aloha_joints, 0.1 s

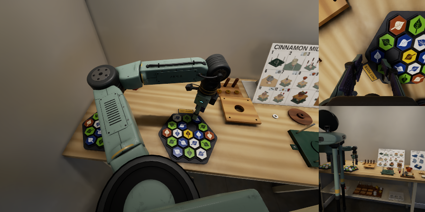R joints -22 93 81 123 -97 -96 33, 536 -254 55, 0 0 -100, -72 70 0, 50. Torso joints 619. Base. Head -10 52. Camera 230 -13 542, 61 -11 -79, -17 -98 0
[-0.388, 1.620, 1.419, 2.143, -1.698, -1.672, 0.574, 0.42, 0.619, 0.000, 0.000, 0.000, -0.174, 0.905]

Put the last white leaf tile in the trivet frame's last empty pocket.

[-0.351, 1.632, 1.410, 1.999, -1.693, -1.692, 0.656, 0.42, 0.619, 0.000, 0.000, 0.000, -0.174, 0.905]
